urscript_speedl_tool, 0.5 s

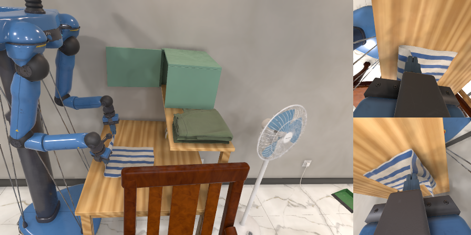R -303 825 957, 13 90 42, -97 2 25, 2. L -329 813 1231, 17 99 2, 98 -17 11, 2. Base. Camera 932, 5 47 88, 99 -10 0

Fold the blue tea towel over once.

speedl(in_tool([0.014, -0.058, 0.058, -0.04, 0.14, 0.46]), a=5) # right
rq_move(255) # right
speedl(in_tool([-0.014, 0.065, 0.078, 0.22, 0.00, 0.00]), a=5) # left
rq_move(254) # left
set_base([0.000, 0.000, 0.000])
